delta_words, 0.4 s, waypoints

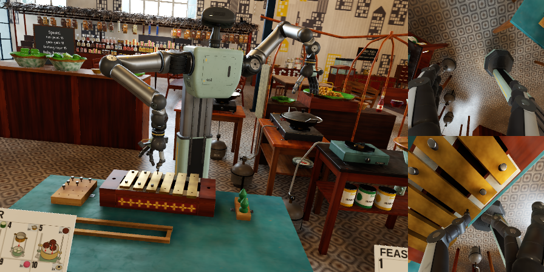R -181 570 1262, -4 100 4, -71 -6 70, 19, tips 0 -19 145, 23 99 132, 0 18 146, -23 100 131. L 590 212 1631, 0 100 0, -91 0 -42, 126, tips 0 76 145, 23 -74 147, 0 -74 147, -23 -74 147. Base. Camera 1517, 3 31 95, 100 -9 0

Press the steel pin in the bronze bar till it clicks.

R right 1 down 23 tipaway 1 tipleft 1 open 1t500500500i500503497m500501500r500503497 L right 1 down 1 near 1 B500499500
